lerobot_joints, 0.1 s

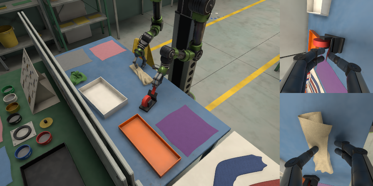R joints -35 -26 130 -25 -56 -132, 370 -56 35, 21 23 -95, -98 9 -20, 41, tips 0 -29 146, 12 29 147, -12 29 146. L joints 3 -11 133 -3 -110 13, 481 277 118, 75 24 -62, -59 -19 -79, 7, tips 0 13 144, 12 -12 146, -12 -12 146. Torso joints 598. Base. Camera 1062 915 944, -40 -57 -72, -80 60 -3
{"right_j1.pos": -34.5, "right_j2.pos": -26.2, "right_j3.pos": 130.3, "right_j4.pos": -24.6, "right_j5.pos": -56.4, "right_j6.pos": -131.8, "right_grip.pos": 32, "right_thumb_x.pos": 0.0, "right_thumb_y.pos": -29.2, "right_thumb_z.pos": 145.7, "right_index_x.pos": 11.5, "right_index_y.pos": 28.5, "right_index_z.pos": 147.1, "right_middle_x.pos": -11.5, "right_middle_y.pos": 28.8, "right_middle_z.pos": 146.5, "left_j1.pos": 3.0, "left_j2.pos": -11.4, "left_j3.pos": 132.9, "left_j4.pos": -3.5, "left_j5.pos": -110.0, "left_j6.pos": 13.4, "left_grip.pos": 6, "left_thumb_x.pos": 0.0, "left_thumb_y.pos": 12.8, "left_thumb_z.pos": 144.2, "left_index_x.pos": 11.5, "left_index_y.pos": -11.6, "left_index_z.pos": 145.8, "left_middle_x.pos": -11.5, "left_middle_y.pos": -11.8, "left_middle_z.pos": 145.5, "t1.pos": 597.7, "forward.pos": 0.0, "left.pos": 0.0, "turn_left.pos": 0.0}

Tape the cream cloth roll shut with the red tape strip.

{"right_j1.pos": -34.5, "right_j2.pos": -26.2, "right_j3.pos": 130.3, "right_j4.pos": -24.6, "right_j5.pos": -56.4, "right_j6.pos": -131.8, "right_grip.pos": 32, "right_thumb_x.pos": 0.0, "right_thumb_y.pos": -29.0, "right_thumb_z.pos": 145.8, "right_index_x.pos": 11.5, "right_index_y.pos": 27.8, "right_index_z.pos": 146.9, "right_middle_x.pos": -11.5, "right_middle_y.pos": 29.4, "right_middle_z.pos": 145.7, "left_j1.pos": 3.0, "left_j2.pos": -11.4, "left_j3.pos": 132.9, "left_j4.pos": -3.5, "left_j5.pos": -110.0, "left_j6.pos": 13.4, "left_grip.pos": 3, "left_thumb_x.pos": 0.0, "left_thumb_y.pos": 8.8, "left_thumb_z.pos": 143.2, "left_index_x.pos": 11.5, "left_index_y.pos": -8.6, "left_index_z.pos": 144.8, "left_middle_x.pos": -11.5, "left_middle_y.pos": -8.8, "left_middle_z.pos": 144.5, "t1.pos": 597.7, "forward.pos": 0.0, "left.pos": 0.2, "turn_left.pos": 0.0}
